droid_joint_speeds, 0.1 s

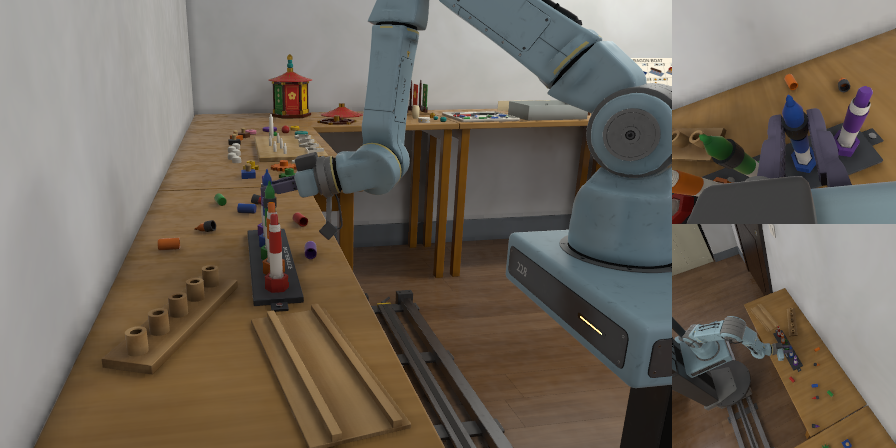R joints 47 50 14 130 3 -83 13, 548 -263 116, 94 -23 -24, -23 -97 1, 20. Torso joints 494. Base. Camera 589 703 361, -15 -94 -30, -99 16 0

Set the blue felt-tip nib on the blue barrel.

[-0.01, -0.05, -0.01, 0.02, 0.00, 0.03, -0.01, 1.00, -0.001, 0.000, 0.000, 0.00]
